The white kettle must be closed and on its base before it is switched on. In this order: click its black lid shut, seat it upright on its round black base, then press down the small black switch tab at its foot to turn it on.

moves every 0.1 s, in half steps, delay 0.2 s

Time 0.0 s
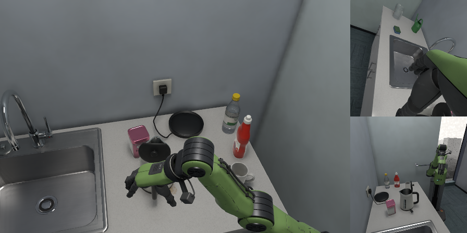C545 R492673347500600500403500525096t515488623i521606624m504606625r487607622e562681343

hold
Rt507504501i500503499m500501500
Rt537527501i501509496m500509499r500504499
Rt558557487i503525486m500522495r499513495
Rt552583467i505531479m500539482r497528485
Rt513589453i505531475m500536479r495531480
Rt487564463
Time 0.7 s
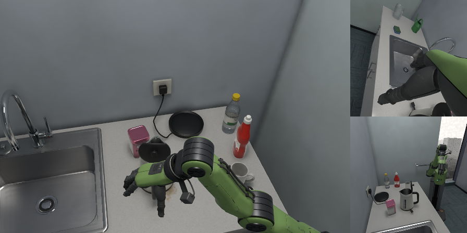C545 R492673347500600500403500525075t573537613i524627613m504629620r486620617e562681343

Rt479533481i501503496m501507493r498509492
Rt487510496i498496505m501499501r500503497
Rt494494505i493473522m500477515r500490508
Rt492479511i491442527m499424516r502451520
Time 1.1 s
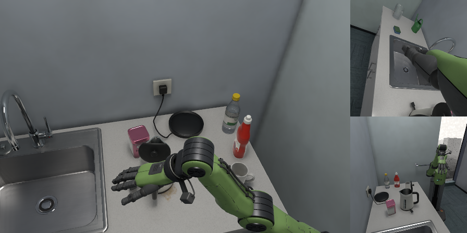C545 R492673347500600500403500525031t562600577i526641600m504651604r483642601e562681343

Rt482465511i493420520m501403485r506410500
Rt471456501i497437507m502420458r507412462
Rt471462494r505447447
Rt481478494i500490498
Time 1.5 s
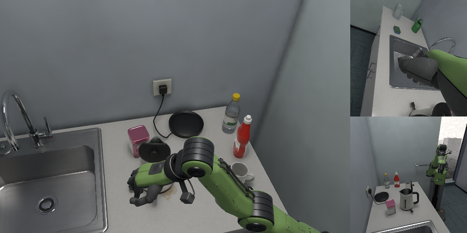C545 R492673347500600500403500525000t542570588i517562628m505552599r488555605e562681343

Rt490488497i500493498m500498493
Rt496498498m500500495r500500496
R500498500t498498499i500497499
R500492500t499499498i500498499m500500497e500492500
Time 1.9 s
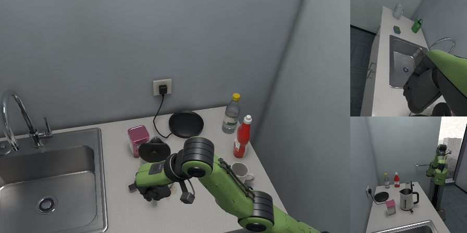C545 R492673347500600500403500525000t522545582i517550625m506543577r490540567e562681343

R500482500i500499500e498484499
R500472500e497474501
R500464500e500464500
R500456500e504454499
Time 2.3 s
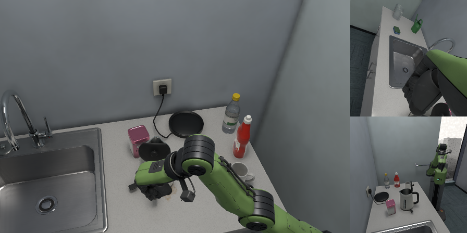C545 R492670347500600500403500525000t522544580i517547624m506543574r490540566e562678343

R500450500e512442495
R501442498e523430493
R501444498e516436495
R499448497e507446498
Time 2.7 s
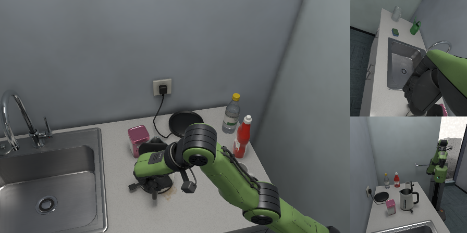C545 R492661347500600500403500525000t521544580i517548625m506543574r490540566e563670343

R496450501e503452499
R496452501e500452500
R498452499e499454502
R500450500e503450499
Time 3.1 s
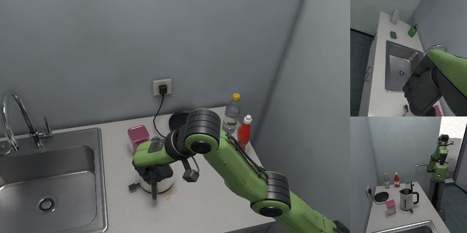C545 R492649347499600501403499525000t521544580i517548625m506543574r490540566e565655342

R500448500e504450499
R500448500e503450499
R498450499e502452501
R498450499e502452501
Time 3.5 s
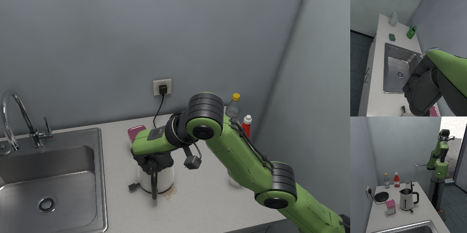C545 R492639347499600501403499525000t521544580i517548625m506543574r490540566e565645342

R498450499e502452501
R498450499e500452500
R498450499e500454500
R498452499e497456501
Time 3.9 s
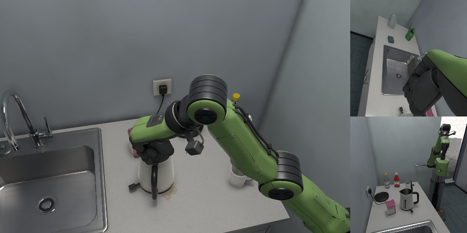C545 R492629347499600501403499526000t521544580i517548625m506543574r490540566e565635342

R500450500e500452500
R500452500e500454500
R500448500e503450499
R498452499e500454500
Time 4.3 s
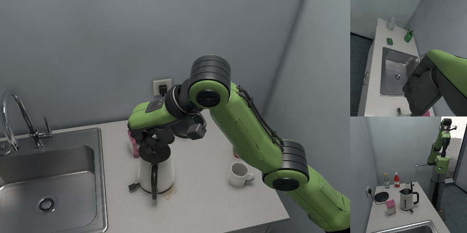C545 R492619347500600501403499525000t521544580i517548625m506543574r490540566e565625342

R498452499e500454500
R498452499e500454500
R498450499e500454500
R500454500e493460502
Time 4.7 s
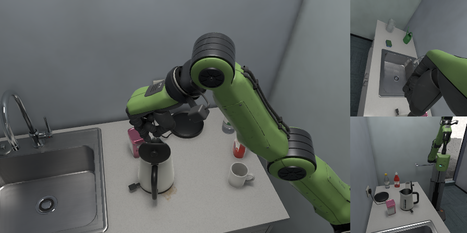C545 R492609347500600501403499525000t521544580i517548625m506543574r490540566e565615342

R500462500e477478507
R500472500e481486506
R497484501e493488502
R500492500e500490500
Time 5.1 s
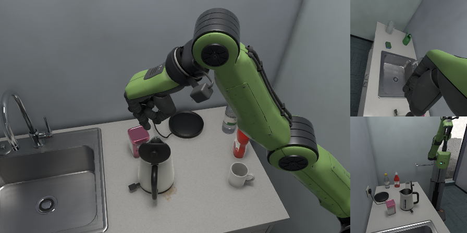C545 R492601347500600500403500525000t521544580i517548625m506543574r490540566e561609343

hold
R503498499
hold
hold
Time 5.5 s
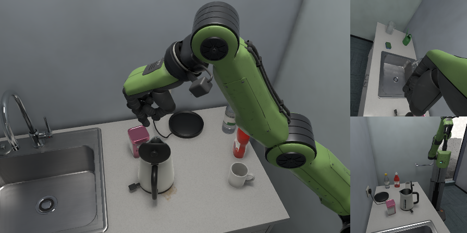C545 R492600347500600500403500525000t521544580i517548625m506543574r490540566e561608343

R494512517499500496500
R492528537498500493500
R490544558497498489500
R488556570498498487500
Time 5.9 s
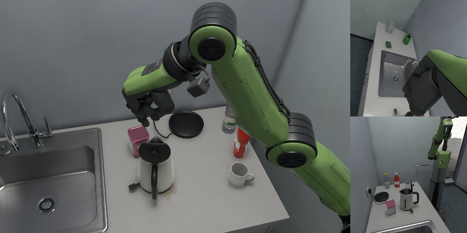C545 R491603350502600500403502525000t521544580i517548625m506543574r490540566e561609345

R487564580497498482500
R490570583497496482500
R497570581497496482500
R501574580497496484500
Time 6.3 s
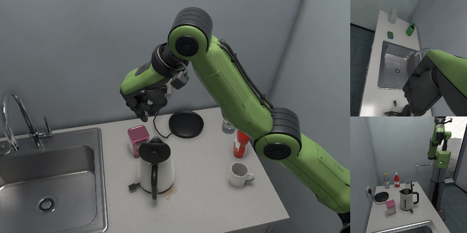C545 R489614364512599498404512524000t521544580i517548625m506543574r490540566e559613351

R504574579497496484500
R506580580495496484500
R508578578495496484500
R513578576495496484500
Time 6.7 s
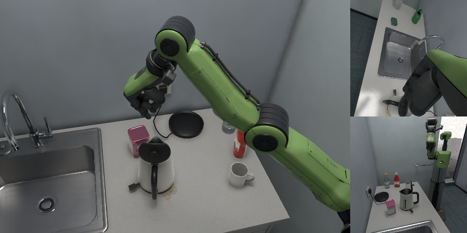C545 R490629380524597496405524520000t521544580i517548625m506543574r490540566e557619361

R519578571495494484500
R523582571495494484500
R523582571495496484500
R524582569496496486500
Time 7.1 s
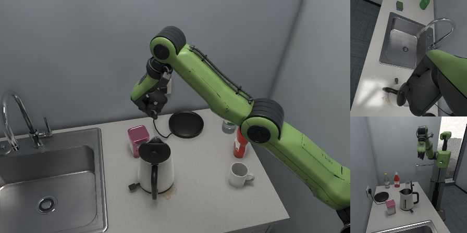C545 R494647397537593493408537515000t521544580i517548625m506543574r490540566e558625372

R529584566494496485500
R535582562495496484500
R540582559495496484500
R540584557494494485500
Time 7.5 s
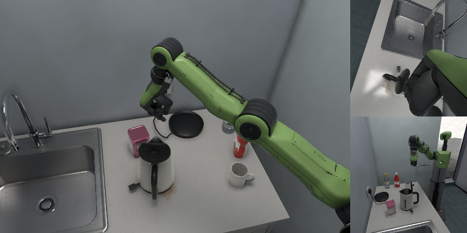C545 R501664411547588491413548511000t521544580i517548625m506543574r490540566e558634381

R543584556494496485500
R546586553495496484500
R548586552495496484500
R552584548494496485500
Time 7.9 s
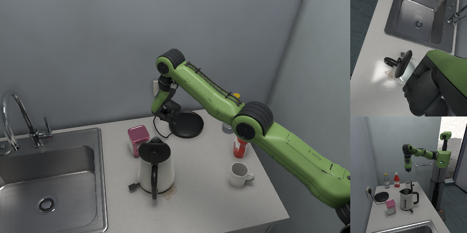C545 R510682423557582489418557506000t521544580i517548625m506543574r490540566e559644389

R555582545494496485500
R558584540495494484500
R559584538495494484500
R562582537495494484500
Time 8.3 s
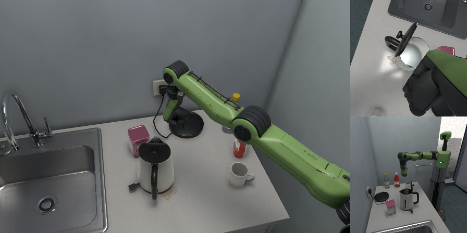C545 R520697431565575487424565502000t521544580i517548625m506543574r490540566e561651394

R565582534493494483500
R568580531493494483500
R572578530493492483500
R573576528495492484500
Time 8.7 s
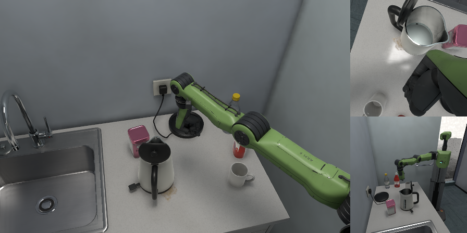C545 R535715440575565487434575495000t521544580i517548625m506543574r490540566e566664400

R568570524495492484500
R563562520494492485500
R550546514495494490500
R537532508496496492500
